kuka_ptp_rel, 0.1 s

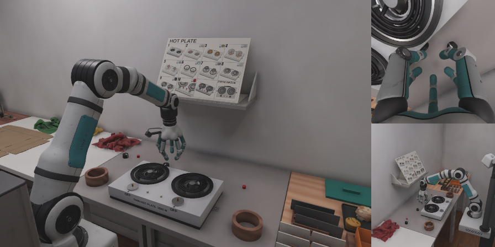R joints 0 26 91 -1 60 9, 651 -20 102, 5 0 -100, 99 -14 5, 54, tips 0 -35 147, 34 -11 147, 21 29 147, -20 28 147, -34 -11 147. Torso joints 594. Base. Camera -231 -540 609, 84 43 -33, 45 -89 -1

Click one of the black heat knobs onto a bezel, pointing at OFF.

PTP_REL {A1 -1.35, A2 2.67, A3 -2.24, A4 -0.36, A5 -0.58, A6 0.86}
GRIP(54.2)
